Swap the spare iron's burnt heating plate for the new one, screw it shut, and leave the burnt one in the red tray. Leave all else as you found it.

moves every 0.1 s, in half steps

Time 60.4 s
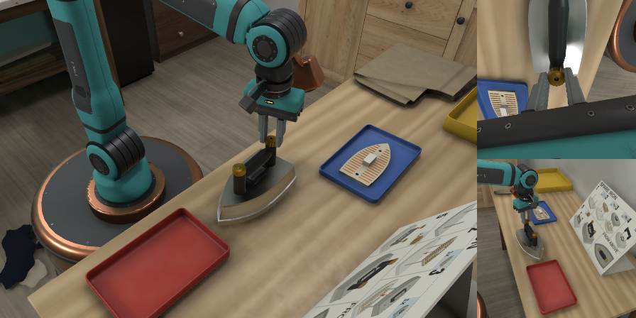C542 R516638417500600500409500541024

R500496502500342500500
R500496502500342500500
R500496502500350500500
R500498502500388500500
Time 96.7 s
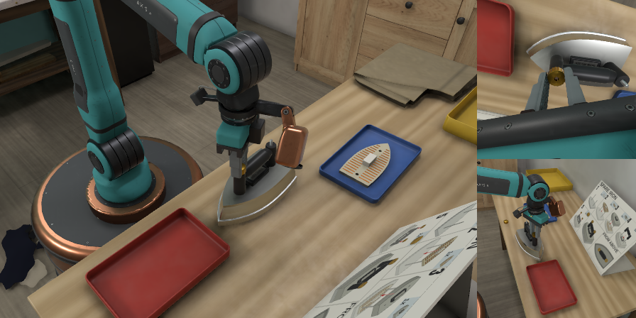C542 R499638396500600500521500598024

R500498502500342498500
R500498502500342500500
R500498502500342500500
R500498502500342500500
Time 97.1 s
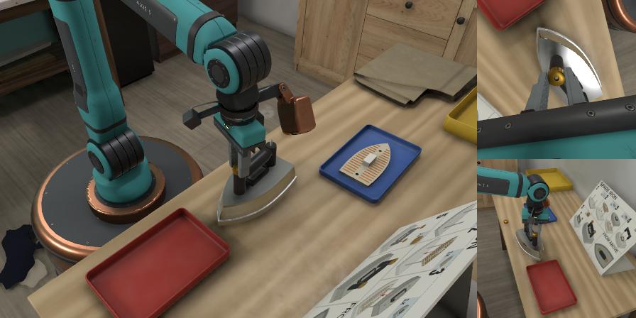C542 R499638396500600500450500587024

R500498502500342500500
R500498502500342500500
R500498502500342500500
R500498502500342500500
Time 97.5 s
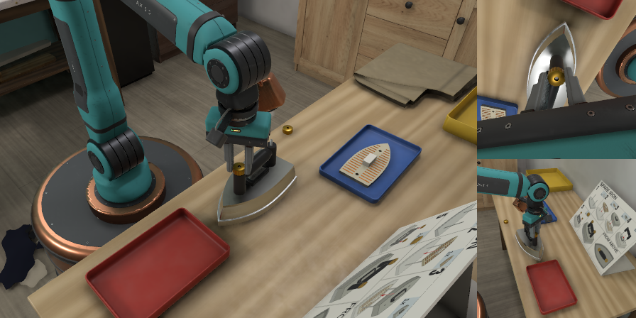C542 R499638396500600500401500510024

R500498502500350500500
R500498502500390500500
R500498502500434500511
hold
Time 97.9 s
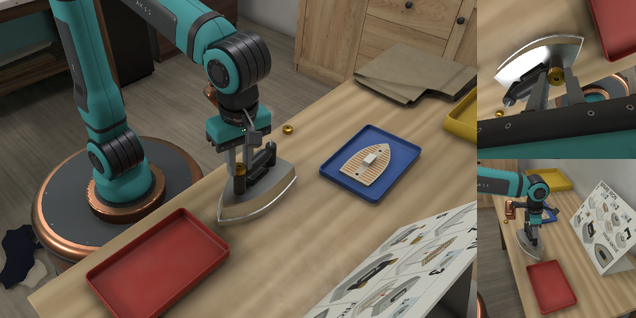C542 R499638396500600500415500447031

hold
hold
R498498501500508500500
R498498501500548500500
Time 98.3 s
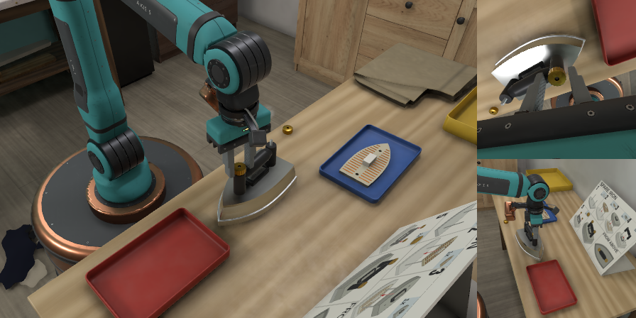C542 R499638396500600500417500444035

R498498501500592500500
R498498501500630500500
R500498502500648500500
R500496500500656500500
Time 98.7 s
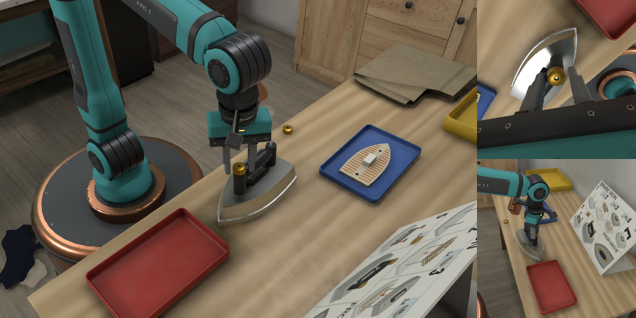C542 R499638397500600500400500496035

R500496500500658498500
R498496500500658498500
R498498501500658498500
R498498501500658500500
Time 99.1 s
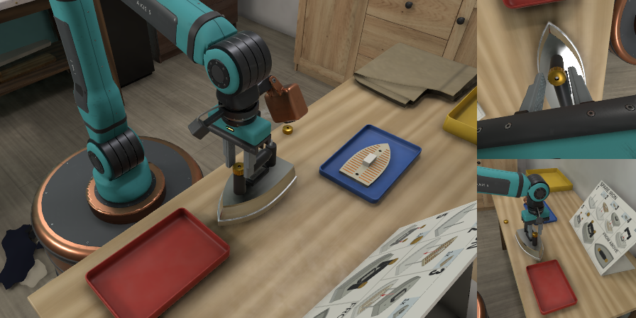C542 R499638396500600500423500564035

R500498502500658500500
R500498502500656500500
R500498502498656500500
R498498501498656500500
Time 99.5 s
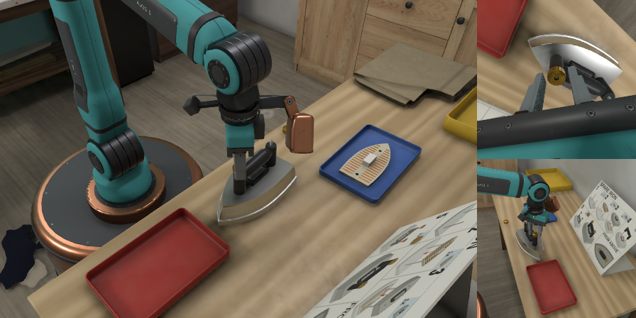C542 R499638396500600501506499600035

R498498501500658500500
R498498501500658500500
R500498502500658500500
R500498502500658500500
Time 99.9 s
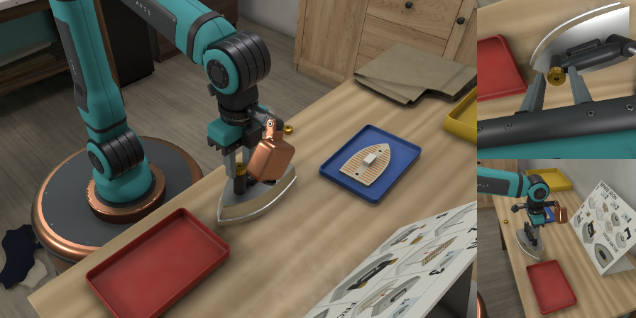C542 R499638396500600500578500562035

R500498502500658500500
R498498501500658500500
R498498501500658500500
R498498501500658500500
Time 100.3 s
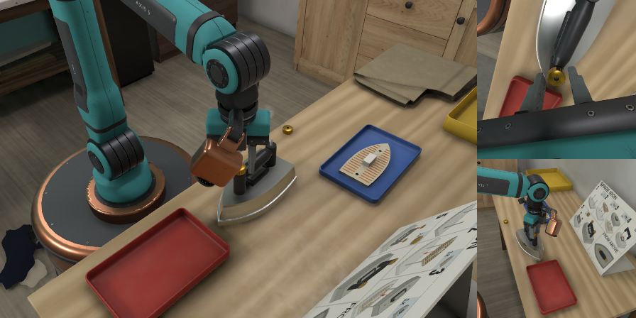C542 R499638396501600500599499483035

R500498502500658500500
R500498500502656500500
R500498500502656500500
R500498500502658500500
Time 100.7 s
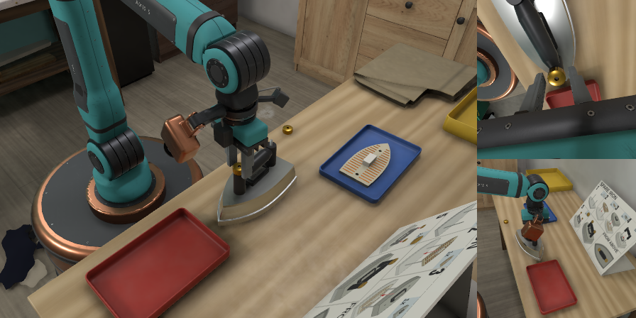C542 R499638396501600500554499416035

R498498501502658500500
R498498501502658500500
R498498501500650500500
R500498502500612500500
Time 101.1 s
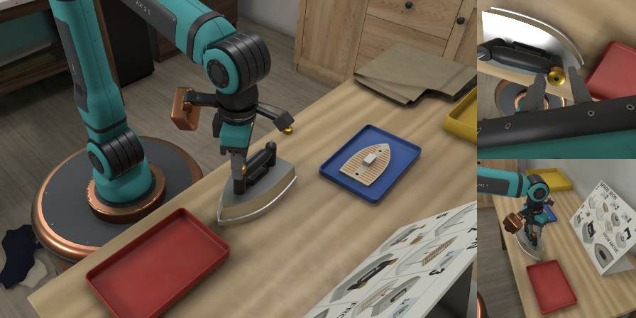C542 R499638396500600500473500404035

hold
hold
hold
hold
